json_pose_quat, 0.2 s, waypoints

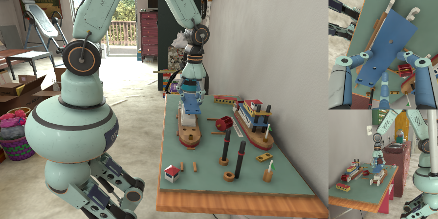R 349 128 129, 0 0 -100, 100 8 0, 62, tips 0 -34 147, 30 25 148, -36 26 148. Base. Camera 316 -703 451, -9 90 -42, 99 11 1
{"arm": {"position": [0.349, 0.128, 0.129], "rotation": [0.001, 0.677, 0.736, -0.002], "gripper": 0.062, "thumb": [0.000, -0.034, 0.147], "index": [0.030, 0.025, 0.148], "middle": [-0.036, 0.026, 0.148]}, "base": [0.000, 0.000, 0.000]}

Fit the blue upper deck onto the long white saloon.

{"arm": {"position": [0.345, 0.122, 0.120], "rotation": [0.002, 0.681, 0.732, -0.003], "gripper": 0.047, "thumb": [0.000, -0.007, 0.136], "index": [0.021, 0.008, 0.144], "middle": [-0.024, 0.010, 0.145]}}
